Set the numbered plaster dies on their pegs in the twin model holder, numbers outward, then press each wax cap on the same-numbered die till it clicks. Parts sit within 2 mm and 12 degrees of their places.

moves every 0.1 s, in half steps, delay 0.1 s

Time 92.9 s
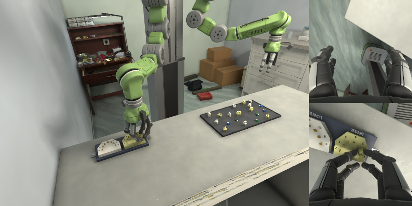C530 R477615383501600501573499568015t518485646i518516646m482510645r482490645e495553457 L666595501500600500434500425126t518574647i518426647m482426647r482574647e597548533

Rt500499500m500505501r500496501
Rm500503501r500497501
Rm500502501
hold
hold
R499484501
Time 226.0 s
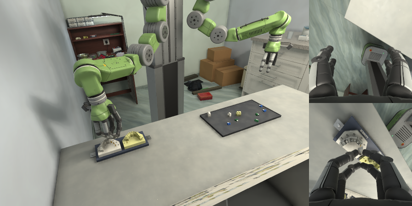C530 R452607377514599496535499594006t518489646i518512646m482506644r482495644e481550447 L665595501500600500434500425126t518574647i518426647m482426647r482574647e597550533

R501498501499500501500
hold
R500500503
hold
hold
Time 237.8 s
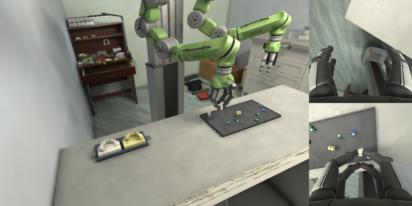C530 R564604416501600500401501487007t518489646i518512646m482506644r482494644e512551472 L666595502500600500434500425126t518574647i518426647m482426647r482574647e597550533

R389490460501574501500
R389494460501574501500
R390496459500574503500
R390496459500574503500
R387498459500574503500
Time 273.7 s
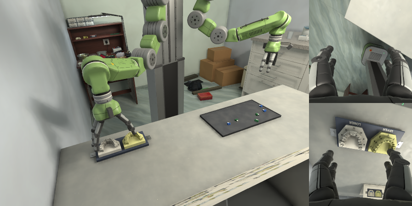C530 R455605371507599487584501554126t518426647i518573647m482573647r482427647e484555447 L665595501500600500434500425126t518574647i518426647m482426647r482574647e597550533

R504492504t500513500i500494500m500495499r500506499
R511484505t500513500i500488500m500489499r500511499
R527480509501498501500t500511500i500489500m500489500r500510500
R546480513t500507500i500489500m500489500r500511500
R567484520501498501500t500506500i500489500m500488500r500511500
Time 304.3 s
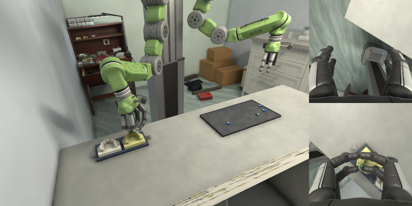C530 R476609387527596492462502407000t518492630i518505630m482513631r482488630e491568460 L665595501500600500434500425126t518574647i518426647m482426647r482574647e597550533

R500498503
hold
hold
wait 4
R503500503
hold
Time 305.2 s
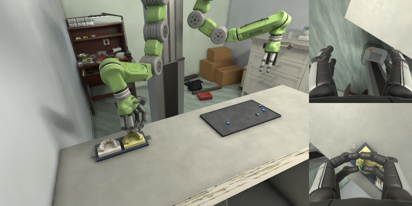C530 R476609387526596491462502408000t518492630i518505630m482513631r482488630e491568460 L665595501500600500434500425126t518574647i518426647m482426647r482574647e597550533

R500498503
hold
hold
hold
R500504503
R500510503
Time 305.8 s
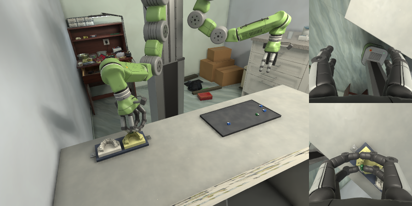C530 R476609387526596491462502408000t518492630i518505630m482513631r482488630e491568460 L665595501500600500434500425126t518574647i518426647m482426647r482574647e597550533

R500512503
R497512503
R497510503
R499508501
R499508501
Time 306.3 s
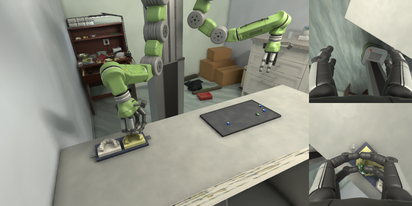C530 R476613387527596491462502408000t518492630i518505630m482513631r482488630e491569461 L665595501500600500434500425126t518574647i518426647m482426647r482574647e597550533

R500508503
hold
hold
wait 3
Rt500501500i500499499m500497498r500502499
Rt500496500i500505500m500500499r500499499
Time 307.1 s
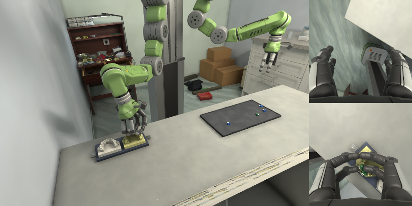C530 R476614387526596491462502408000t518492630i518505630m482513631r482488630e491569461 L665595501500600500434500425126t518574647i518426647m482426647r482574647e597550533

Rt500492501i500511500m500503499r500496500
Rt500491501i500512500m500504500r500495500
Ri500509501
hold
hold
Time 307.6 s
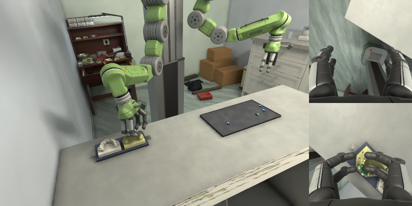C530 R476614387526596491462502408018t518483631i518517630m482517630r482483630e491569461 L666595501500600500434500425126t518574647i518426647m482426647r482574647e597550533

hold
R499496501
R500490500499498501500
R500484500
R501484501496496502500
R501488501
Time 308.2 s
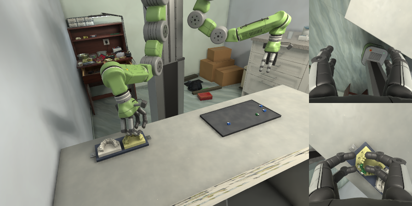C530 R476612387526596491463501407019t518482631i518518631m482517630r482483630e491569461 L665595501500600500434500425126t518574647i518426647m482426647r482574647e597550533

hold
hold
R499498501
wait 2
Rt500507500i500495500m500495500r500505500
hold
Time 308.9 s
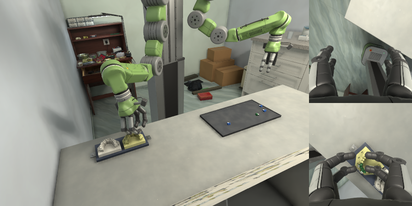C530 R476611387526596490464500407019t518482631i518518631m482517630r482483630e491569461 L665595501500600500434500425126t518574647i518426647m482426647r482574647e597550533

Ri500495500m500495500
Rt500504500i500495500m500495500r500505500
Ri500495500m500495500r500505500
Rt500503500i500495500m500495500r500505500
Rt500504500i500495500m500495500r500505500
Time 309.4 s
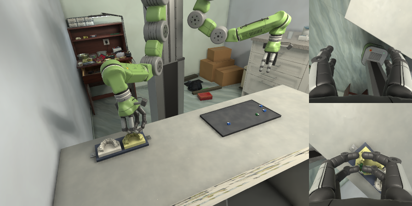C530 R476611387526596490464500407003t518491631i518510631m482510631r482490630e491569461 L665595501500600500434500425126t518574647i518426647m482426647r482574647e597550533

Rt500504500i500495500m500495500r500505500
R501510501t500501499i500497499m500498499r500502499
R503530500t500506495i500489493m500489493r500511493
R506536500t500504497i500493496m500493496r500506496
R506536503t500502498i500496498m500497500r500505499
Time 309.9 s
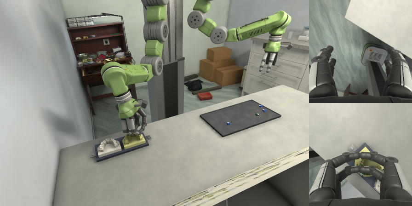C530 R476613386525596489464499407000t518494630i518505630m482505627r482492629e491569461 L666595502500600500434500425126t518574647i518426647m482426647r482574647e597550533

R506536503t500502499m500498502
Rt500502499i500497499
R504534501t500502499r500505502
Ri500498498
hold
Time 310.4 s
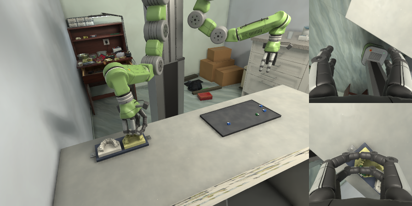C530 R476614386523597489463498407000t518493631i518506631m482505625r482492627e492569462 L666595502500600500434500425126t518574647i518426647m482426647r482574647e597550533

R502524504t500501499
R499506504
R499492504
R497480503
R497478503
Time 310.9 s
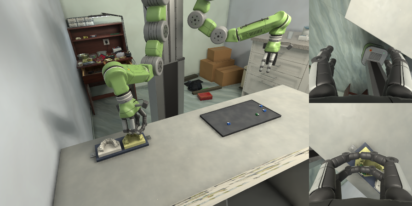C530 R476613387524596490464500407000t518493630i518506630m482505629r482493631e492569462 L666595501500600500434500425126t518574647i518426647m482426647r482574647e597550533

R499484504
hold
R502496504
Rr500503498
hold
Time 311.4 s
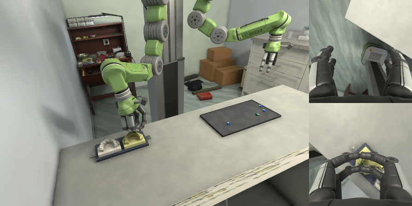C530 R476610387526596490464500407000t518493630i518506630m482506630r482493631e491569461 L666595502500600500434500425126t518574647i518426647m482426647r482574647e597550533

hold
R501484501t500500499i500499499m500499499r500502498
R509468505500498500500t500495500i500505500m500505500r500496499
R536466512500490500500t500489500i500512500m500512500r500489499
R568472518500482500500t500489501i500513501m500513501r500488500
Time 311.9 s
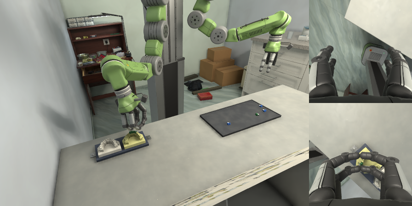C530 R477606387526596490465500406001t518490630i518508630m482508630r482492630e491568461 L665595501500600500434500425126t518574647i518426647m482426647r482574647e597550533

R600480526500470500500
R622486531500460500500t500497500
R634492534501454499500i500501500m500501500
R635494532501454499500t500501500r500501500
R634496534501454499500t500501500r500501500
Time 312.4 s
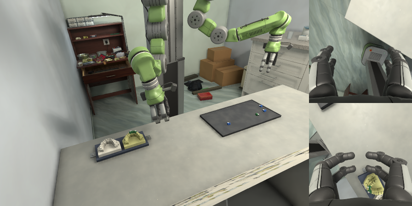C530 R506602394527596499496500400022t518481631i518519631m482519631r482481631e498568467 L666595501500600500434500425126t518574647i518426647m482426647r482574647e597550533

R634496534500452497500
R634498534500452497500
R635498532500454497500
R635500532501454499500
R635500532501454499500
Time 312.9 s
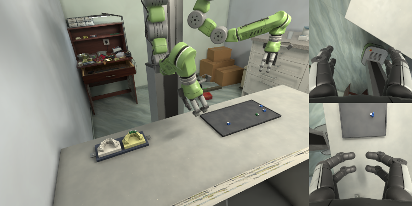C530 R541602403525596510536500407021t518482631i518519631m482519631r482482631e505568468 L666595502500600500434500425126t518574647i518426647m482426647r482574647e597550533

R635500532500454497500
R635502532500454497500
R635504532500454497500
R637504534500454497500
R635506532500456497500
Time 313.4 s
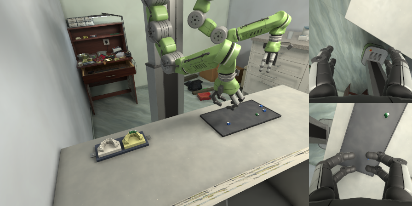C530 R576603412518596519571501429021t518482631i518519631m482519631r482482631e518566460 L666595502500600500434500425126t518574647i518426647m482426647r482574647e597550533

R635510532500456497500
R631516531500456497500
R621522530500458497500
R597532523500466497500
R565540515500476497500
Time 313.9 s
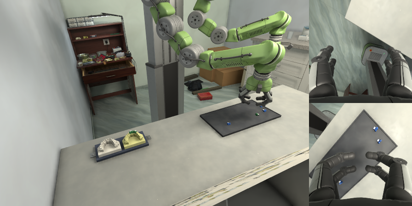C530 R609608421509596526592501462021t518482631i518519631m482519631r482482631e540557452 L666595502500600500434500425126t518574647i518426647m482426647r482574647e597550533

R534538508
R511526503498496496500
R499512499
hold
hold
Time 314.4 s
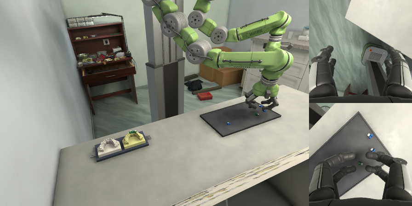C530 R615615423508596526595500470021t518482631i518519631m482519631r482482631e547552451 L666595502500600500434500425126t518574647i518426647m482426647r482574647e597550533

hold
Re504488496
hold
hold
hold
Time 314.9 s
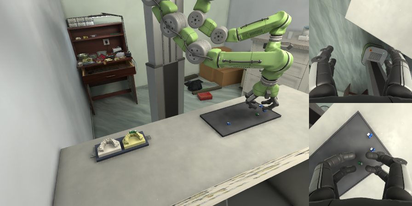C530 R615615422508596526595500470021t518482631i518519631m482519631r482482631e547552451 L666595502500600500434500425126t518574647i518426647m482426647r482574647e597550533

hold
hold
hold
R494498500
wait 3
R497510500
R499522501
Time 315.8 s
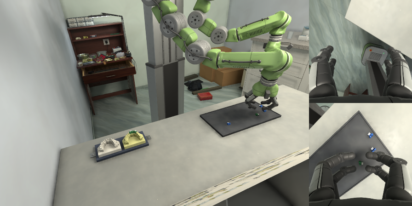C530 R615615422508596526595500469021t518482631i518519631m482519631r482482631e547553451 L666595502500600500434500425126t518574647i518426647m482426647r482574647e597550533

R499526501
R499524501
R497520500
R496518502
R497512500
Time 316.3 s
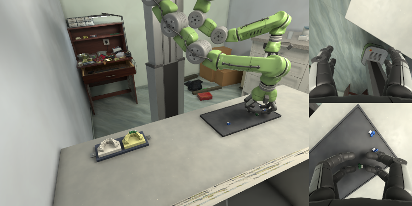C530 R615621422508596526595500470021t518482631i518519631m482519631r482482631e547552451 L666595502500600500434500425126t518574647i518426647m482426647r482574647e597550533

R497510500
hold
hold
hold
hold
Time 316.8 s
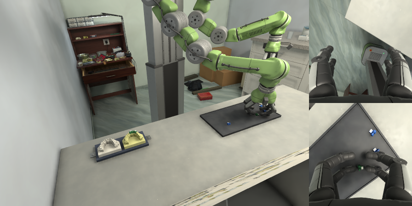C530 R615623422509596526595500469021t518482631i518519631m482518630r482482630e547552451 L666595502500600500434500425126t518574647i518426647m482426647r482574647e597550533

hold
Rt500505500i500495500m500495500r500505500
hold
Ri500495500
Rt500503500i500495500m500496501r500504501
Rt500503500i500495500m500496501r500504501
Rt500503500i500495500m500496501r500504501
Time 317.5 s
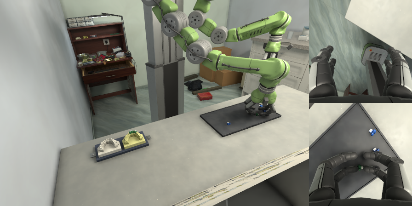C530 R615623422509596526595500469011t518487631i518514631m482514630r482486630e547552451 L666595502500600500434500425126t518574647i518426647m482426647r482574647e597550533

Rt500504500i500495500m500501500r500499500
Rt500504500i500495500m500501500r500499500
Rt500504500i500495500
Rt500504500
Rt500500499i500499499m500499500r500501500
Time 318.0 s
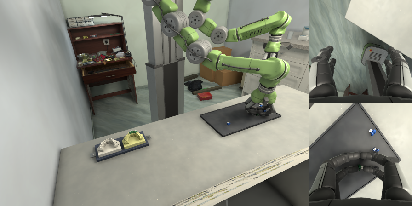C530 R615623422509596526595500469000t518493631i518506631m482513630r482487630e547552450 L666595502500600500434500425126t518574647i518426647m482426647r482574647e597550533

Rt500500498i500497497m500497499r500503499
R496498502t500500498
R496492502t500502499i500496498m500496499r500504499
R497486503
R499482501
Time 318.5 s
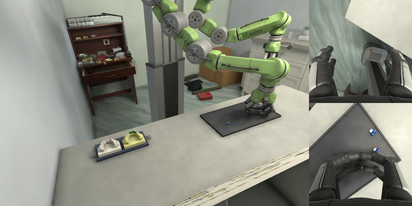C530 R615622422508596526595500469000t518492630i518505630m482513630r482487630e547552451 L666595502500600500434500425126t518574647i518426647m482426647r482574647e597550533

R496486502
hold
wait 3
R499498501
hold
R499486501
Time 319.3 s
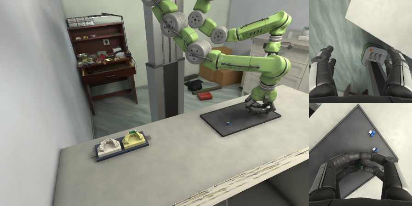C530 R615620422508596526595500469000t518492630i518505630m482512631r482487631e547553451 L666595502500600500434500425126t518574647i518426647m482426647r482574647e597550533

R497468500
R484452496500494500500
R464442491500484500500
R432448485501466501500
R399460475501444501500t500501499i500498498
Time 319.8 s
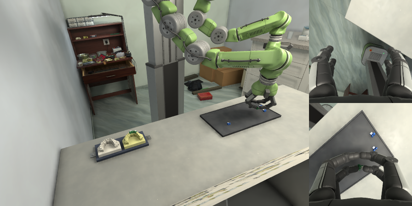C530 R612612421507596526597500474000t518492630i518505630m482512631r482487631e545553451 L666595502500600500434500425126t518574647i518426647m482426647r482574647e597550533

R378474469501430501500
R368482468501424501500
R366488469501422501500i500498499
R365492468500422503500
R365492468500422503500
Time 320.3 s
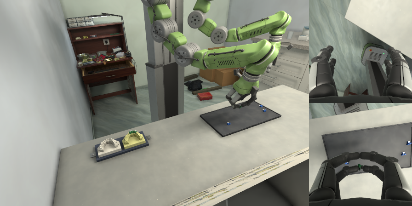C530 R586605414494596526597499525000t518492630i518505630m482512631r482487631e533554452 L666595502500600500434500425126t518574647i518426647m482426647r482574647e597550533

R363494469500422503500
R361496469500422503500
R362498468499422504500
R362500468499422504500
R362500468500422503500
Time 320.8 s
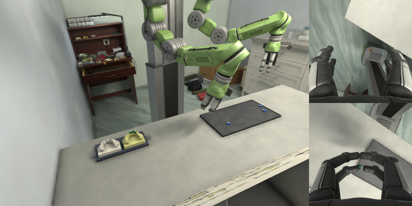C530 R548603404478596514554500584000t518492630i518505630m482512631r482487631e518550459 L666595502500600500434500425126t518574647i518426647m482426647r482574647e597550533

R361500469500422503500
R361500469499422501500
R361502469499422501500t500502499i500497498
R361502469497422503500i500497498
R361502469497422503500i500497498
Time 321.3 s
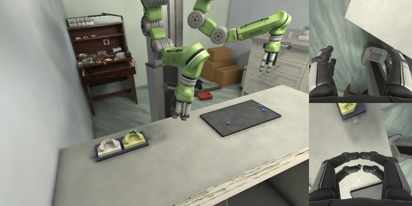C530 R513603395474597497488500599000t518492630i518505630m482512631r482487631e506551470 L666595502500600500434500425126t518574647i518426647m482426647r482574647e597550533

R361504469499422501500i500497499
R362506468499424501500t500501499
R363508469497426503500
R375510472496434502500
R393514476497444500500
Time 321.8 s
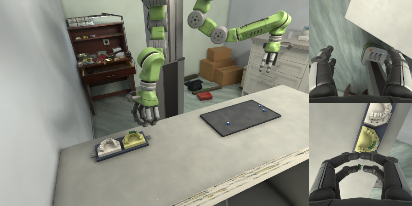C530 R482604387481596482433501575000t518492630i518505630m482512631r482487631e500552474 L666595502500600500434500425126t518574647i518426647m482426647r482574647e597550533

R425518483499462501500
R455520493499482501500
R480516498499494501500
R492506500
Re502464504
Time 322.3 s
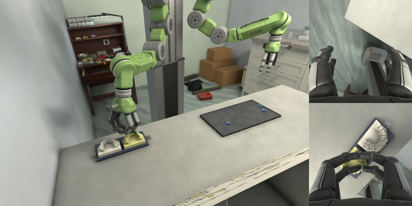C530 R461609381489596476412502547000t518492630i518505630m482512631r482487631e496552469 L665595501500600500434500425126t518574647i518426647m482426647r482574647e597550533

hold
hold
Re502474504
Ri500498498
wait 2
Ri500498499
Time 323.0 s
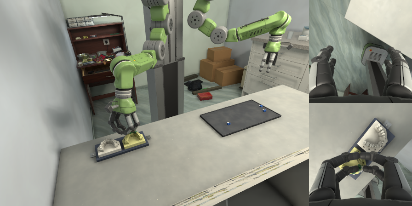C530 R461609381488596475412501547000t518492630i518505630m482512631r482487631e496551469 L666595501500600500434500425126t518574647i518426647m482426647r482574647e597550533

R500498503
R503498503
hold
R500500503
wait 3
R499504501
R499510501
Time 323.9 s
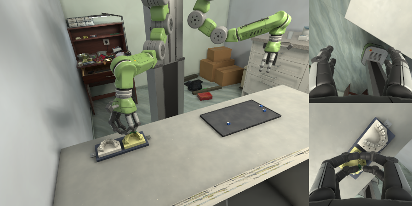C530 R461609382488596475412501547000t518492630i518505630m482512631r482487631e496552469 L666595501500600500434500425126t518574647i518426647m482426647r482574647e597550533

R500512503
R500510503
R500510503
R500510503
R500508503
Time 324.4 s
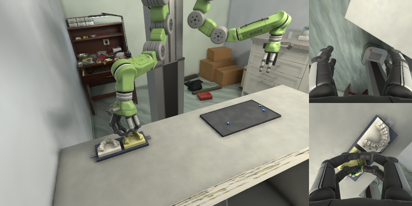C530 R461613382488596475412501547000t518492630i518505630m482512631r482487631e496552469 L666595501500600500434500425126t518574647i518426647m482426647r482574647e597550533

R500506503
R499504501
Re501474501
Re500474503
hold
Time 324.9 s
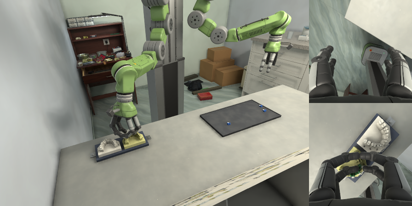C530 R461614382488596475412501547000t518492630i518505630m482512630r482488631e496552469 L666595502500600500434500425126t518574647i518426647m482426647r482574647e597550533

hold
hold
Rt500500499i500499500m500498499r500502499
Rt500496500i500505500m500501499r500499499
Rt500491501i500511501m500504500r500496500
Rt500491502i500512501m500505501r500495501
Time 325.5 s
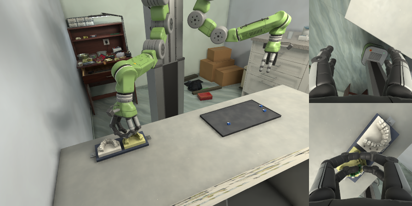C530 R461614382488596475412501547000t518491630i518506630m482513630r482488630e496550469 L666595502500600500434500425126t518574647i518426647m482426647r482574647e597550533

Rt500494501r500496501
Ri500504500
Rm500501500r500499500
hold
R500496503
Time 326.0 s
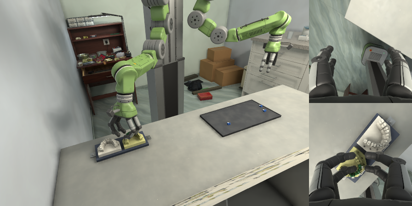C530 R461614382488596475412501547019t518482631i518517631m482517631r482483631e496550469 L666595501500600500434500425126t518574647i518426647m482426647r482574647e597550533

R499490501
R500486500500498503500
R499484499
R500488500
hold
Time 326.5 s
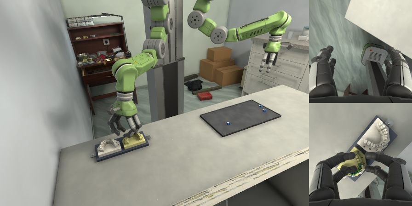C530 R461612382487596475411500546019t518482631i518517631m482517631r482483631e496550469 L666595501500600500434500425126t518574647i518426647m482426647r482574647e597550533

hold
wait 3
Rt500506500i500495500m500495500r500505500
hold
Ri500495500m500495500r500505500
Rt500503500i500495500m500495500r500505500
